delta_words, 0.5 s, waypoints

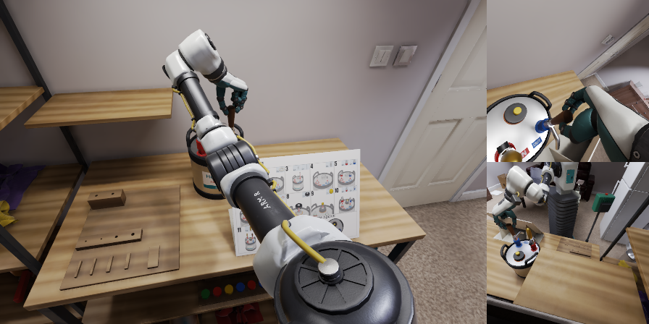R -33 348 694, 0 100 0, 76 0 65, 21, tips 15 29 123, 24 66 125, 6 65 124, -10 41 56, -21 41 51. Base. Head -56 38. Camera 699, 1 63 78, 100 -2 0

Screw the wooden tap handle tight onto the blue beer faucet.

R cw 21 close 14t501507498i499497499m500498499r500501499l500501500 B500500500
